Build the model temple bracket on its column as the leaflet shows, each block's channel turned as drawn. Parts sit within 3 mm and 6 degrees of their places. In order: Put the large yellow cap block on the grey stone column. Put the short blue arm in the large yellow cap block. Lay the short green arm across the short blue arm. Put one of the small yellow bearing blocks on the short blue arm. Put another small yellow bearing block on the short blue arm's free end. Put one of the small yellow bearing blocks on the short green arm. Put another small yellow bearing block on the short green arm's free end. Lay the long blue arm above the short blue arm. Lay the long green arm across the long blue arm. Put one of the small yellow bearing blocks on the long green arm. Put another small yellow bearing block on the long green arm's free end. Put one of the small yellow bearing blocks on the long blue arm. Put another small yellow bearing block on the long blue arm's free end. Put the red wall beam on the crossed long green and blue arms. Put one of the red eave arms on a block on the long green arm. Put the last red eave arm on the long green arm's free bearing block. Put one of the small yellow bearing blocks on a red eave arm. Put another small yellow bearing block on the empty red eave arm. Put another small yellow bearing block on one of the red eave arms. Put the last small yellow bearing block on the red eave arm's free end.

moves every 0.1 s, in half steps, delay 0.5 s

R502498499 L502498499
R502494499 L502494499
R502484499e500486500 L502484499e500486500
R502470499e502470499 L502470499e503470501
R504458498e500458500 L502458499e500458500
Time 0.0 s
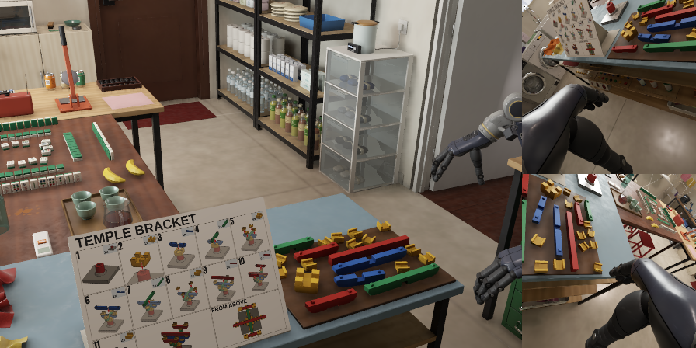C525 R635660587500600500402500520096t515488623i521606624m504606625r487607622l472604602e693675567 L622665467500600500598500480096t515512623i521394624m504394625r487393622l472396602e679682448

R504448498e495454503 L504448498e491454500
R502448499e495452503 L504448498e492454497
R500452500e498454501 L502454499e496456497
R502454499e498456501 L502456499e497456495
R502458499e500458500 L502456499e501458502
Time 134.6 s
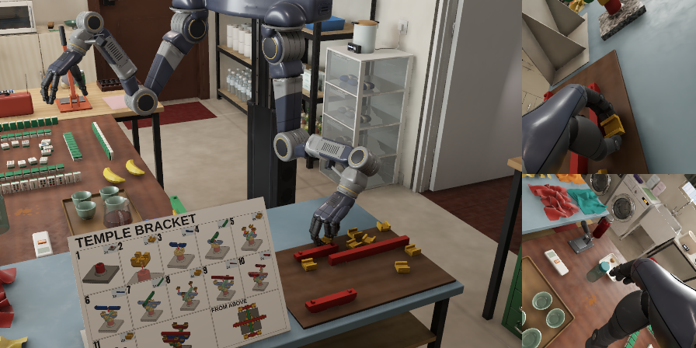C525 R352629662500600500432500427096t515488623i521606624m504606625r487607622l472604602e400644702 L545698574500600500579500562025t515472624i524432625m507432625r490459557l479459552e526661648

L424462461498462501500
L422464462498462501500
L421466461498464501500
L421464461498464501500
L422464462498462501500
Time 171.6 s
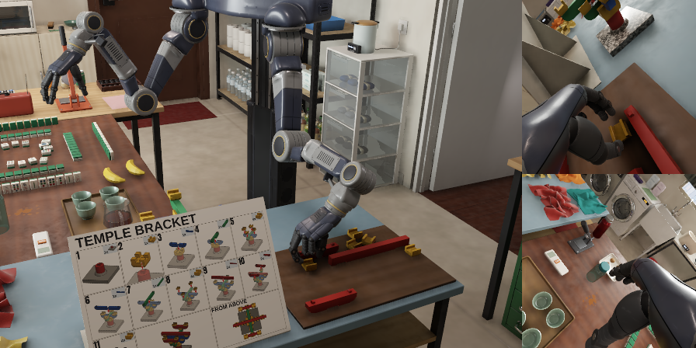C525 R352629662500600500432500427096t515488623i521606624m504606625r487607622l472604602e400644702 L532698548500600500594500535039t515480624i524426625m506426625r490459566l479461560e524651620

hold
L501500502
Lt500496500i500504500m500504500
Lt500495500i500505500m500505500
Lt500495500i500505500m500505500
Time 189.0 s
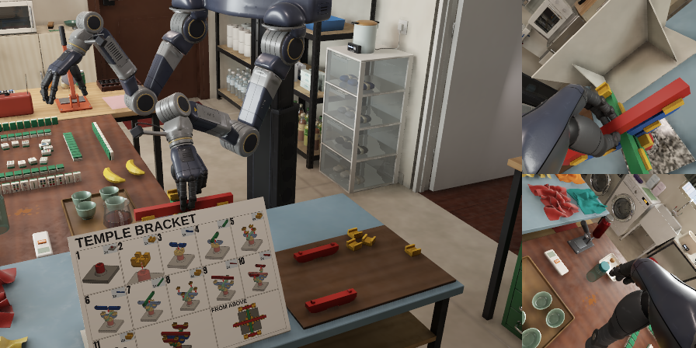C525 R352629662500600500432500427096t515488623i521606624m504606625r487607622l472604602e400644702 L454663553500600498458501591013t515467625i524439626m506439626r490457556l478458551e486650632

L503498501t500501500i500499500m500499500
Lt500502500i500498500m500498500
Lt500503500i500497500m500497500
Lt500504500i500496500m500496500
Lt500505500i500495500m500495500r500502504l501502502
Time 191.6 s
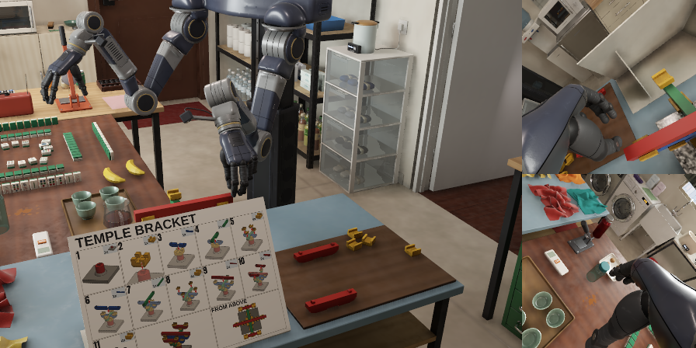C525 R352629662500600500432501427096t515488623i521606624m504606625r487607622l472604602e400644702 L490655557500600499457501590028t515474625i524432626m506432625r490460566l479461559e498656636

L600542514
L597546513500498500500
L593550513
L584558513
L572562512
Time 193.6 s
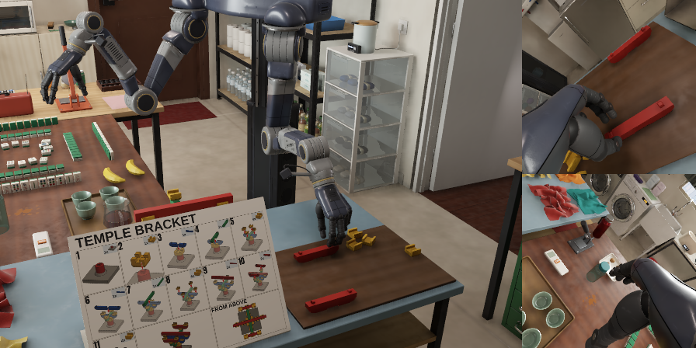C525 R352629662500600500432500427096t515488623i521606624m504606625r487607622l472604602e400644702 L546695565500600500455500589028t515474625i524432626m506432625r490460566l479461559e515662662

L501506502
hold
hold
Lt500495500i500505500m500505500
Lt500494500
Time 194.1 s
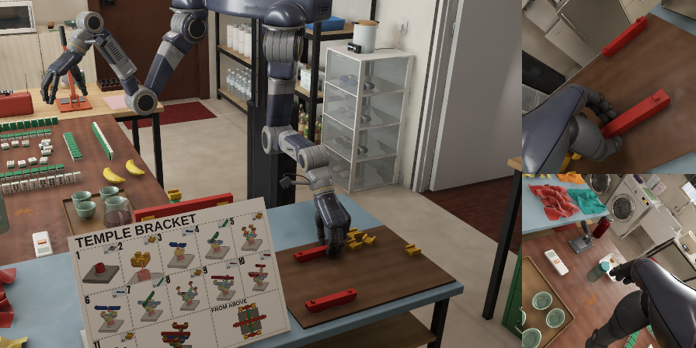C525 R352629662500600500432500427096t515488623i521606624m504606625r487607622l472604602e400644702 L546701565500600500455500589028t515474625i524432626m506432625r490460566l479461559e515662663

Lt500494500i500506500m500506500
Lt500494500i500506500m500506500
Lt500495500i500506500m500506500
Lt500496499i499502499m500502499
Lt501490496i499504498m500503497r500500498l500499499
Lt502484494i499506497m499506496r500500497l501500497
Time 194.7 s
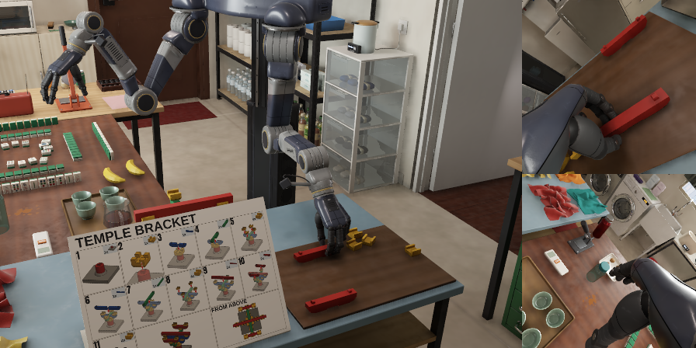C525 R352629662500600500432500427096t515488623i521606624m504606625r487607622l472604602e400644702 L546701565500600500455500589019t515470625i524436626m506436626r490460566l479461559e515662663

Lt502483494i499508497m499507497r500500497l501499497
Lr500500497
Lr500500497l501500498
Lr500500497l500500498
Lr500500497l500500498
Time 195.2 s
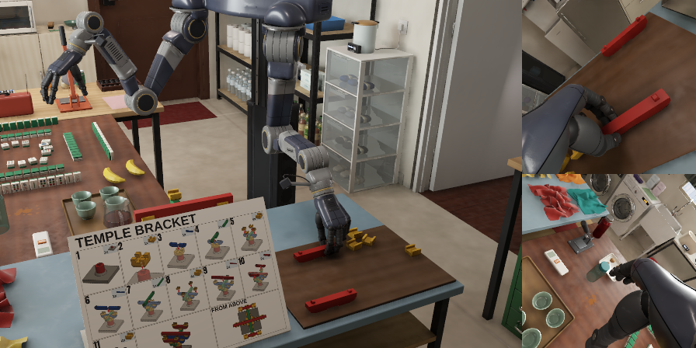C525 R352629662500600500432500427096t515488623i521606624m504606625r487607622l472604602e400644702 L546701565500600500455500589014t515468624i524439626m507439625r490460565l478461559e515662663

L500496500
L496480502r500499497l500499498
L490462503
L469452504
L445448506500502500500t501485495r500499499l500499499
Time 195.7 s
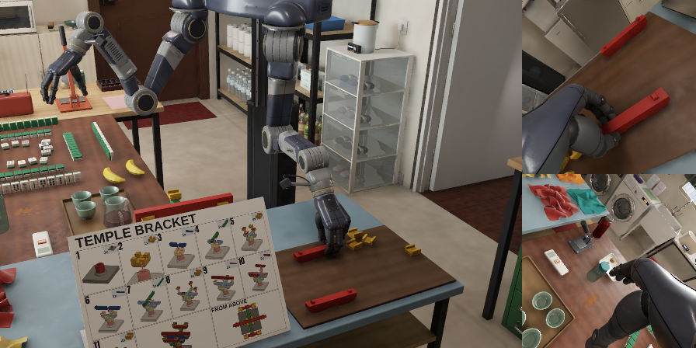C525 R352629662500600500432500427096t515488623i521606624m504606625r487607622l472604602e400644702 L546701565500600500455500589013t515467624i524439625m506439625r490460560l479460554e515662663

L427446504
L416444501500502500500
L411440496500502500500m500508497r499499499l500500499
L412440492
L411442485501502502500
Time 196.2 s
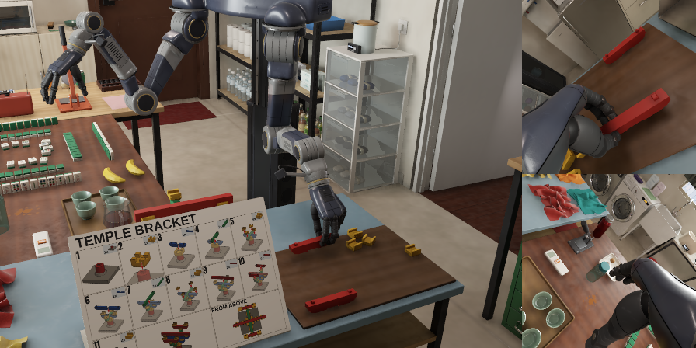C525 R352629662500600500432500427096t515488623i521606624m504606625r487607622l472604602e400644702 L539691565500600500456500590013t515467624i524439625m506439625r490459557l478459552e516662663

L413442480500504500500
L415440472500504500500
L417440467
L419440461501502502500
L421442456500504500500
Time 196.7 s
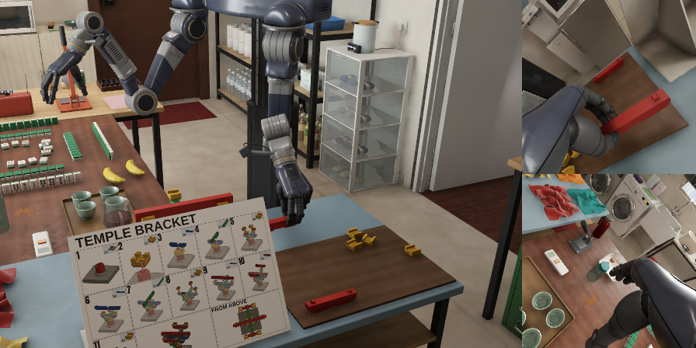C525 R352629662500600500432500427096t515488623i521606624m504606625r487607622l472604602e400644702 L515676563500600500457500590013t515467624i524439625m506439625r490458556l478459551e513662655

L423444451
L425450445498502501500
L431462440
L437478439498502501500
L451504450498504501500
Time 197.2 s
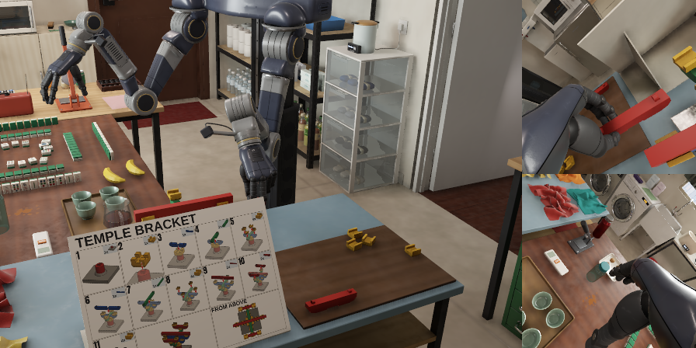C525 R352629662500600500432500427096t515488623i521606624m504606625r487607622l472604602e400644702 L492660553500600500460500591013t515467624i524439625m506439625r490458556l478459551e500657636

L467526465
L484536481
L495532494
L501520502
hold
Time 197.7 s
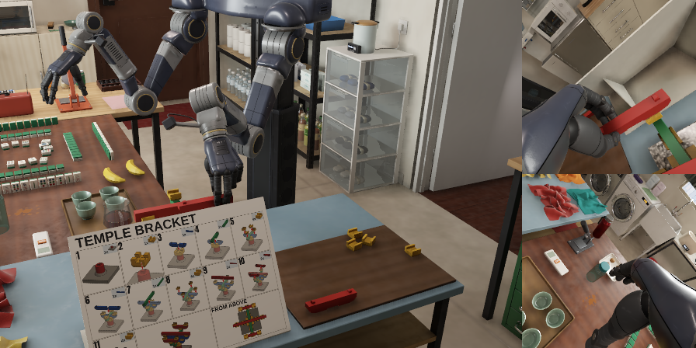C525 R352629662500600500432500427096t515488623i521606624m504606625r487607622l472604602e400644702 L474652537500600499461501592013t515467624i524439625m506439625r490458556l478459551e489646621

hold
hold
L504500498512498507500
L505502496522498514500
L503504496516498510500
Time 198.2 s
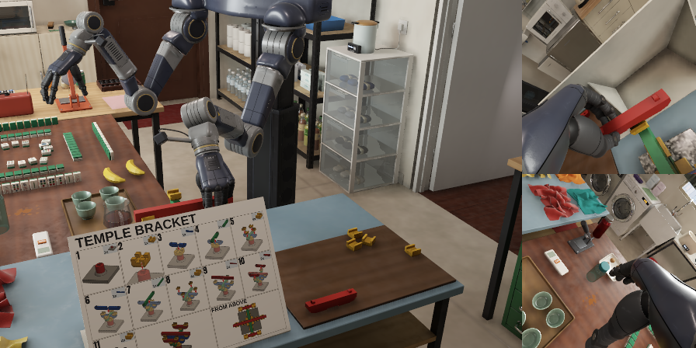C525 R352629662500600500432500427096t515488623i521606624m504606625r487607622l472604602e400644702 L471659534500600499462501592013t515467624i524439625m506439625r490458556l478459551e489646622

L503506501
L502506504
L502504504
L503502501497500499500
L502502499495500498500
L499502503489500496500
